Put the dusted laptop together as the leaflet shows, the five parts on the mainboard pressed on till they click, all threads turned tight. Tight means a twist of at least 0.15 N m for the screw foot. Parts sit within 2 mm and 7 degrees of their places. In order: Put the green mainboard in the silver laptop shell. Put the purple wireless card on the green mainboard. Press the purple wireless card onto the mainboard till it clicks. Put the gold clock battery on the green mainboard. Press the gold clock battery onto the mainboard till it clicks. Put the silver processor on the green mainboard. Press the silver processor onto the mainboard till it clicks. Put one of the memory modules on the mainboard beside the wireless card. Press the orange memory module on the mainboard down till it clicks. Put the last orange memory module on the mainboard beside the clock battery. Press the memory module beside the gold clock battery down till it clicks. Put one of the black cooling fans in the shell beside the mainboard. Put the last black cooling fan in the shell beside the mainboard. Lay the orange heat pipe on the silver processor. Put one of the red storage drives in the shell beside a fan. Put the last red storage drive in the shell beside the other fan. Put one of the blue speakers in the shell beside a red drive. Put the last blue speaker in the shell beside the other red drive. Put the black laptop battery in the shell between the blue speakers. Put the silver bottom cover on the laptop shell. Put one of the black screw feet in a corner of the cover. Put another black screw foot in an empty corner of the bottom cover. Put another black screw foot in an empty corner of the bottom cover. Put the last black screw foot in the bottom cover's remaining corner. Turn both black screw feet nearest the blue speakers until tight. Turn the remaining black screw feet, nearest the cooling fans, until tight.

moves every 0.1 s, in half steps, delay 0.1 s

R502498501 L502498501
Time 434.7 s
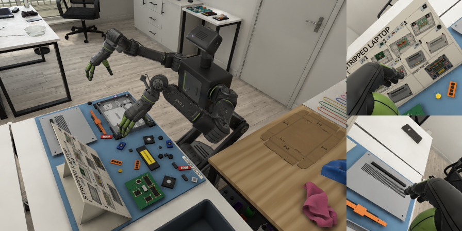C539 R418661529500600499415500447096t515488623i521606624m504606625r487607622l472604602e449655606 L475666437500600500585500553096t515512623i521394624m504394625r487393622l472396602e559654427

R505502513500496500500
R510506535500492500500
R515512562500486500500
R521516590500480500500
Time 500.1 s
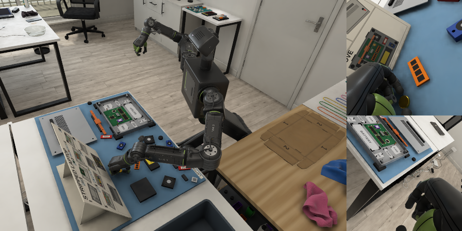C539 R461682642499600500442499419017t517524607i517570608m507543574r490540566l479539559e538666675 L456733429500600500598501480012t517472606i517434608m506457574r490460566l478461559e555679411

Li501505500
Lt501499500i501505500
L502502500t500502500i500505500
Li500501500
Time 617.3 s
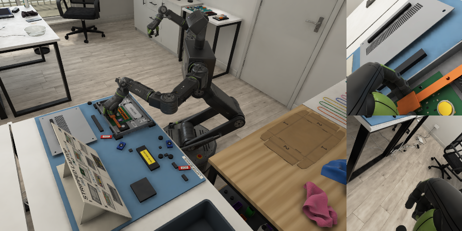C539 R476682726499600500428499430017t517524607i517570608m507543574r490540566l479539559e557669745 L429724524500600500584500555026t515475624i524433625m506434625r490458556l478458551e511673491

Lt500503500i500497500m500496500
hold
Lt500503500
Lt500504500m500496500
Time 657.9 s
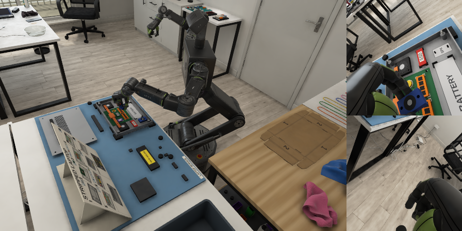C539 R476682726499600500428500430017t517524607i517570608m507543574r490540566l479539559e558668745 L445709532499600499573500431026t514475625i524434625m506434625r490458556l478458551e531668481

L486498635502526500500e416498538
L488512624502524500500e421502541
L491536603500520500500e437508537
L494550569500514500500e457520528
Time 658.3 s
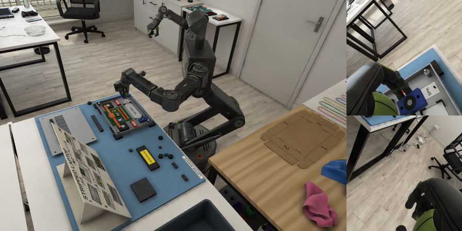C539 R476682726499600500428500430017t517524607i517570608m507543574r490540566l479539559e558668745 L443711560500600499559499419026t514475625i524434625m506434625r490458556l478458551e514667489

L497552531e479520515
L499538506e497514503
L501518498
hold
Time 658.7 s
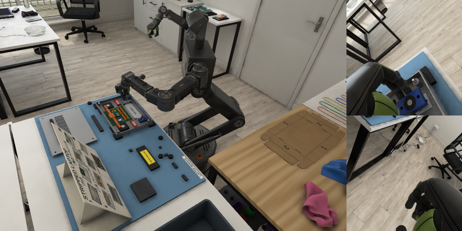C539 R476682726499600500428500430017t517524607i517570608m507543574r490540566l479539559e557668745 L442721567500600499555499417026t514475625i524434625m506434625r490458556l478458551e508671493

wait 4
L501498498
hold
hold
L500506498502504501500
L500512498502508501500
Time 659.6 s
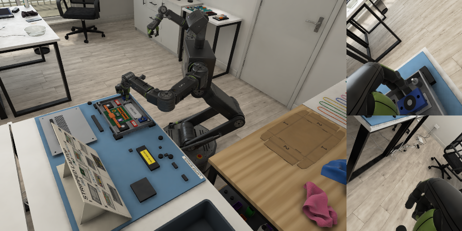C539 R476682726499600500428500430017t517524607i517570608m507543574r490540566l479539559e557668745 L442721567500600499555499417026t514475625i524434625m506434625r490458556l478458551e508671493

L501510498
hold
hold
hold
L500504500
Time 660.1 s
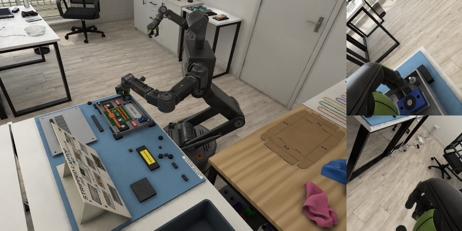C539 R476682726499600500428500430017t517524607i517570608m507543574r490540566l479539559e557668745 L442723567499600500552500415026t514475625i524434625m506434625r490458556l478458551e508672493

L500510500501500498500
L500514500
L500512498500500500500
L500508498
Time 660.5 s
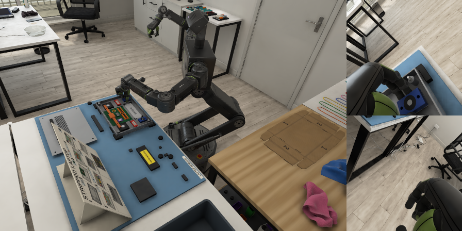C539 R476682726499600500428500430017t517524607i517570608m507543574r490540566l479539559e557668745 L442725567500600500552500415026t514475625i524434625m506434625r490458556l478458551e508674493

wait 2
Lt501494498i499503499m500503499
Lt501500500i500500501m500501500
Lt500502500i500498500m500498500
Lt500504500i500496500m500496500
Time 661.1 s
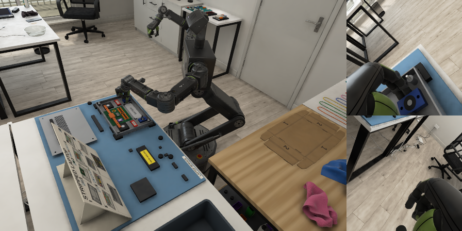C539 R476682726499600500428500430017t517524607i517570608m507543574r490540566l479539559e557668745 L442726567500600500552500415027t515476625i524433626m506434626r490458556l478458551e508674493

Lt500504500i500495500m500495500
Li500497500
Lt500503500
Lt500503500
L501492498m500499500
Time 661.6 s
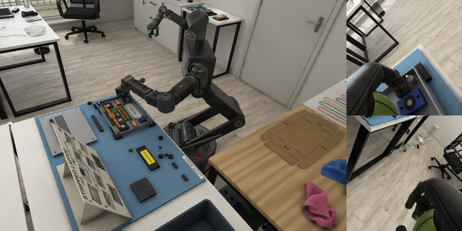C539 R476682726499600500428499430017t517524607i517570608m507543574r490540566l479539559e557668745 L442726567500600500552500415035t515479625i524429626m506429625r490458556l478458551e508674493

L501480498
L500464500t500499500m500499500r500501502l500501501
L500452500t500497500r501503503l501503503
L500450498r500501506l500501504
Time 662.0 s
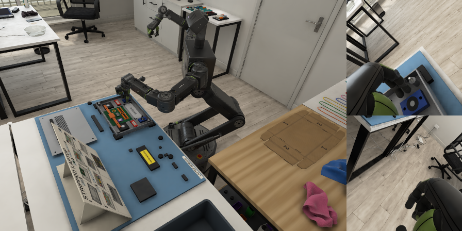C539 R476682726499600500428500430017t517524607i517570608m507543574r490540566l479539559e557668745 L442722567500600500552500415038t514481625i524429626m506429626r490458556l478458551e508672493

L500462498r500501504l501501503
L500476498r500500503l501500506
L501490498t500499500r500500502
Lr500500502
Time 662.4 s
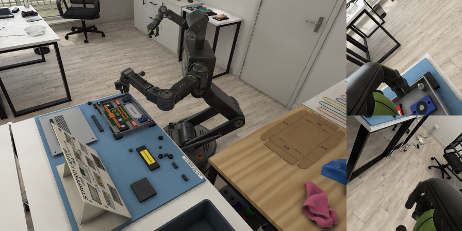C539 R476682726499600500428500430017t517524607i517570608m507543574r490540566l479539559e557668745 L442714567500600500552500415035t515479625i524429626m506428626r490460562l478461556e508670493

Lr500500502
Lr500500502
L504492491500496500500t500511500i500488500m500489500r500500502
L509480475500490500500
L521474448500480500500r500500501
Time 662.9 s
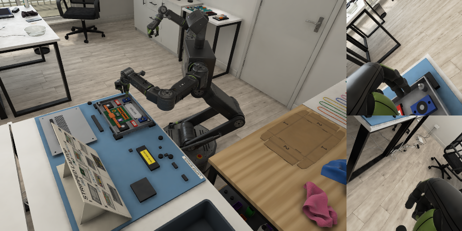C539 R476682726499600500428500430017t517524607i517570608m507543574r490540566l479539559e557668745 L443713566500600500553500415038t515480625i524427626m506426626r490460565l479461559e508669493

L535482414500468500500e578488455
L544492391500458500500e603490447
L548498380500454500500e612496453
L549500378500452500500e615500463
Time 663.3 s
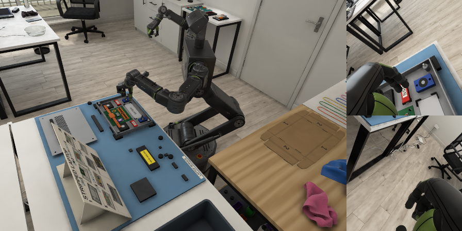C539 R476682726499600500428499430017t517524607i517570608m507543574r490540566l479539559e558668745 L450709547500600500574500432057t515489625i524417626m506417626r490460566l479461559e530667482

L549500378500452498500e615500473
L549498378500452498500
L549500378500452498500
L549500376500452500500
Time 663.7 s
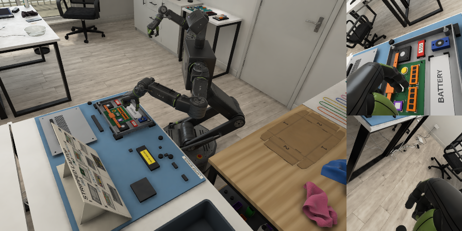C539 R476682726499600500428499430017t517524607i517570608m507543574r490540566l479539559e558668745 L459709523500600500591500459057t515489625i524417626m506417626r490460566l479461559e548667478

L549500378500452500500
L547500378500450498500
L547500378500450498500e566502509
L547500376500452498500e558504511
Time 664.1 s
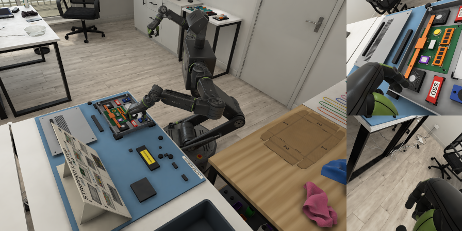C539 R477681726499600500428499430017t517524607i517570608m507543574r490540566l479539559e558668745 L470709496500600501600500495057t515489625i524417626m506417626r490460566l479461559e568667478

L547500378500452500500e550504511
L547500378498452500500e540502511
L547502378498452499500
L541518394500458498500
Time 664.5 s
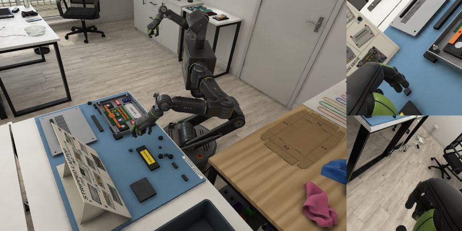C539 R477681726499600500428499430017t517524607i517570608m507543574r490540566l479539559e557668745 L480709469500600501595500531057t515489625i524417626m506417626r490460566l479461559e579667481

L530548419500468498500
L517562449498480500500
L507558478498490500500
L501538496
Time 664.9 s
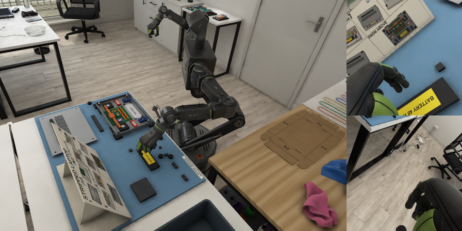C539 R477681726499600500428499430017t517524607i517570608m507543574r490540566l479539559e557668745 L487718451500600501584499554057t515489625i524417626m506417626r490460566l479461559e582666482

L498516500
hold
L498500500
hold
L498506500
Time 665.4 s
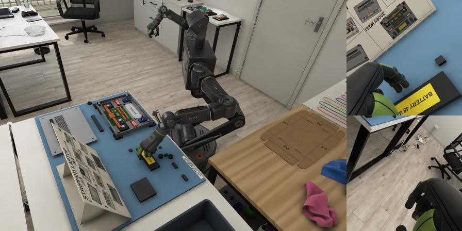C539 R477681726499600500428499430017t517524607i517570608m507543574r490540566l479539559e557668745 L488723450500600501584500555057t515489625i524417626m506417626r490460566l479461559e582666482

L497516503
L497522503
L496520501
L498516500
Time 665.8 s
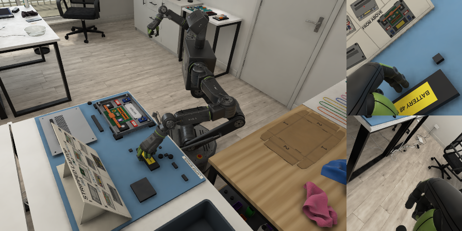C539 R477681726499600500428499430017t517524607i517570608m507543574r490540566l479539559e557668745 L487726451500600501584500555057t515489625i524417626m506417626r490460566l479461559e581666482

hold
hold
hold
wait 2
L496500501
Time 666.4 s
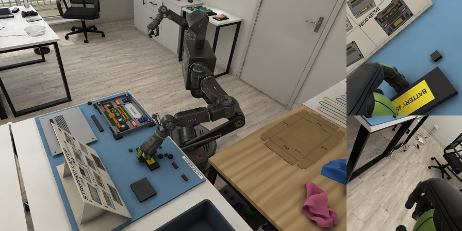C539 R477681726499600500428499430017t517524607i517570608m507543574r490540566l479539559e557668745 L487728451500600501584500555057t515489625i524417626m506417626r490460566l479461559e581666482

hold
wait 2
Lt500494500i500505500m500505500
hold
Li500505500m500505500
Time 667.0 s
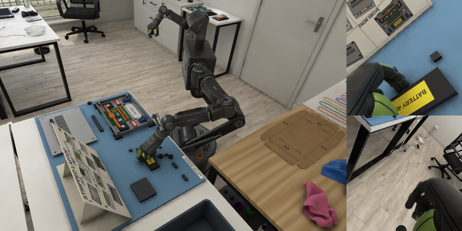C539 R477681726499600500428499430017t517524607i517570608m507543574r490540566l479539559e557668745 L487728451500600501584500555055t515488625i524418626m506418626r490460566l479461559e581666482

Lt501500500i500505500m500505500
Lt500501500i500501500m500506500
L498500500500500498500t501493499i500503499m500503499
Lt501484497i499506499m500505498r500500497l500500497
Lt501477495i499509498m500508497
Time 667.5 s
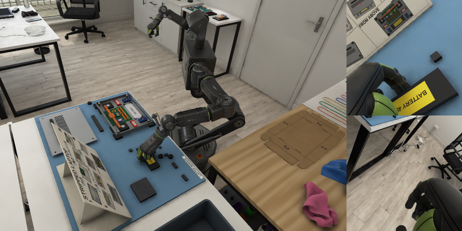C539 R477681726499600500428499430017t517524607i517570608m507543574r490540566l479539559e557668745 L487728451500600500584500555047t515485625i524423625m507423626r490460566l479461559e580666482

L498494500t501479496r500500497
L498486499t501479496i499511498m499510497r500500497l501499498
L498470499t501480496l501499498e504508499
L498450500r500500497l501499498
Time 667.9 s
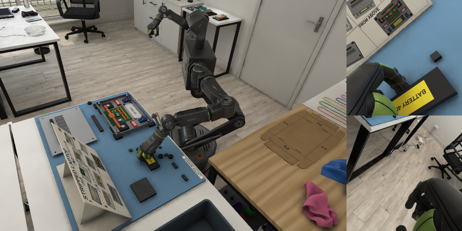C539 R477681726499600500428500430017t517524607i517570608m507543574r490540566l479539559e557668745 L487727451501600501584499555045t515483624i524423625m507423625r490460562l479460556e581666482

L497436505m500510498r500500497l500500498
L496426507
L487432532r500499497l500500498
L474452572
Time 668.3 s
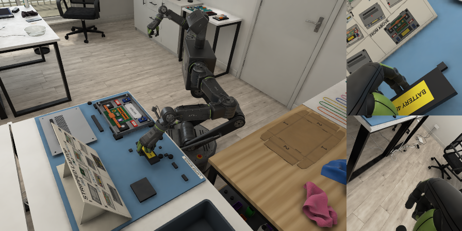C539 R477681726499600500428500430017t517524607i517570608m507543574r490540566l479539559e558668745 L487713452500600500584500555045t514483624i524423625m506423625r490460559l479460553e581667482

L461472606
L455488624r500499499l500499499e464502488
L454496628e449506485
L452498630
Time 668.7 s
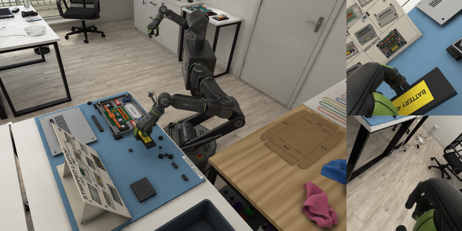C539 R477681726499600500428500430017t517524607i517570608m507543574r490540566l479539559e557668745 L480708472500600500584500555045t514483624i524423625m506423625r490459557l479459552e577666480

L452498630t502480496r499498499
L454500630
L454500630
L454498630
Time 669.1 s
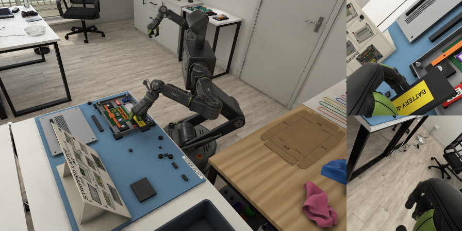C539 R477681726499600500428500430017t517524607i517570608m507543574r490540566l479539559e557668745 L470708504501600500584500555045t515483624i524423625m506423625r490457556l478458551e553667477

Re500500502 L454498630e360496518
L454498630e358492533
L457512617
L467538596
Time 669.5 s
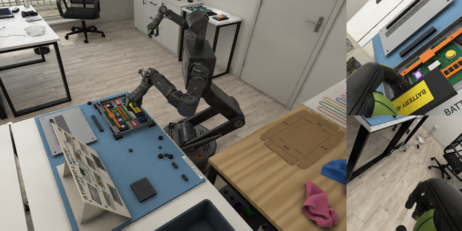C539 R476681726499600500428500430017t517524607i517570608m507543574r490540566l479539559e557668745 L462708528500600500584500555045t515483624i524423625m506423625r490457556l478458551e530667481

L478552565
L491552531
L497538507
L500516498
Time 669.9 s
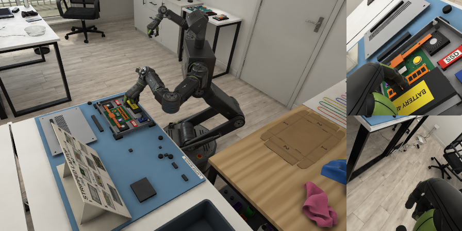C539 R476682727499600500428500430017t517524607i517570608m507543574r490540566l479539559e557668745 L457718544501600500584499555045t515483624i524423625m506423625r490457556l478458551e514671489

L501502498
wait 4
L501498498
hold
hold
